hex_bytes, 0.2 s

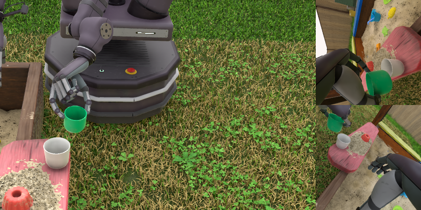R -404 736 1190, 0 100 0, 14 0 -99, 114, tips 15 -24 137, 21 109 141, 4 109 141, -13 110 136, -28 111 118. L -158 753 1036, 28 75 -60, 90 2 44, 35, tips 15 -6 140, 15 -75 140, 7 -37 66, -9 -37 57, -23 -35 52. Camera 1204, 6 56 83, 99 -10 0

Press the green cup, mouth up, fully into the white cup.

8008008008008008000008008008008008008008008008008008008008008008007FE6C38AD81475D84FD25800800800800800800800800800800800800800800800
